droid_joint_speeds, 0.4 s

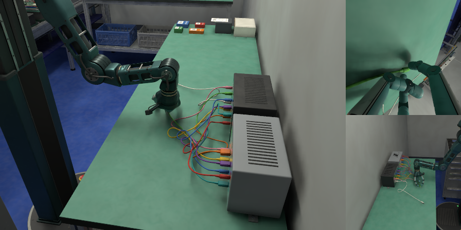R joints 2 18 83 5 -104 -110, 446 97 859, -24 67 -70, -24 66 71, 32, tips 0 30 107, 19 11 153, -19 11 153. Torso joints 730. Base. Camera 660 -893 1488, -15 82 -56, 98 18 -1

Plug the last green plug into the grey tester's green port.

[0.00, 0.00, 0.00, 0.00, 0.00, 0.00, 0.96, 0.000, 0.000, 0.000, -0.038, -0.022, -0.008, 0.041, -0.022, -0.008, 0.000, 0.000, 0.000, 0.000]
